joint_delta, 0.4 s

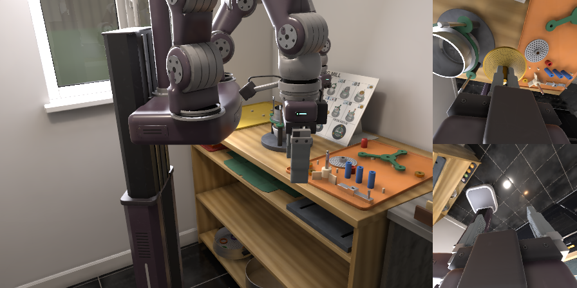R joints 43 3 26 117 0 34 -44, 274 -390 299, 0 0 -100, 0 -100 0, 94. L joints 26 33 21 97 1 28 10, 416 363 198, 0 -1 -100, 60 -80 1, 11. Torso joints 874. Base. Camera 213 -991 572, -13 92 -36, 99 12 -5

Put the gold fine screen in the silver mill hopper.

R499500500500499500501500 L639437488537487542383489 B500500500
